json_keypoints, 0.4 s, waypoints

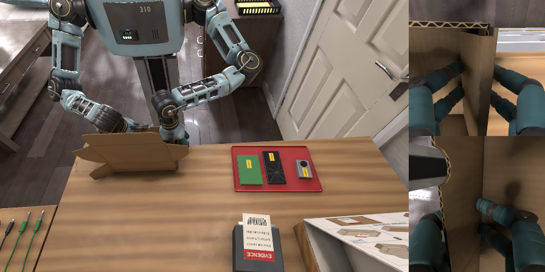R 369 -64 820, -40 9 -91, 92 -1 -40, 0, tips 18 -7 130, 19 6 128, -19 7 129, -19 -7 130. L 438 104 828, 0 5 -100, 2 100 5, 20, tips 19 14 129, 19 -23 130, -19 -23 130, -19 13 129. Base. Camera 893 174 1478, -61 5 -79, 8 100 0
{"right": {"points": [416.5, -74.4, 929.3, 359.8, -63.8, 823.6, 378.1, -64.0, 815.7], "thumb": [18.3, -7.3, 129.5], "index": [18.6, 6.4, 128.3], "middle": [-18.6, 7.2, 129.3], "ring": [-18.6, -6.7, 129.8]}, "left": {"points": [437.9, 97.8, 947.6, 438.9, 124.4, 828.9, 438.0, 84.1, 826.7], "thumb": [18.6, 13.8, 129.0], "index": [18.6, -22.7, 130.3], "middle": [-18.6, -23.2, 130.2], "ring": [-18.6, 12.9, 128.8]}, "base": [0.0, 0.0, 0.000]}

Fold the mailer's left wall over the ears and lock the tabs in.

{"right": {"points": [416.9, -75.1, 926.5, 359.3, -64.2, 821.3, 377.6, -64.3, 813.2], "thumb": [17.9, 8.8, 121.3], "index": [18.6, -18.4, 112.4], "middle": [-17.6, -13.0, 119.2], "ring": [-18.6, 22.4, 109.7]}, "left": {"points": [439.2, 105.8, 948.3, 439.2, 116.0, 828.3, 438.7, 96.0, 828.2], "thumb": [18.7, 6.9, 126.2], "index": [18.6, -4.3, 123.6], "middle": [-18.6, -4.8, 124.0], "ring": [-18.6, -1.8, 122.3]}, "base": [0.1, -0.2, 0.000]}
